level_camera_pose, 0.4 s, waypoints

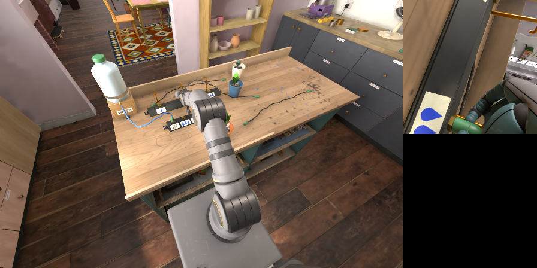R -98 590 754, 34 59 74, -91 0 42, 4, tips 15 25 91, 15 46 92, 6 38 52. Base. Head -25 52. Camera 632, 0 79 61, 100 0 0
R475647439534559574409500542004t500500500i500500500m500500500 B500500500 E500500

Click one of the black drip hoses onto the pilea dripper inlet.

R476650438534559573409500542000t503523486i505479483
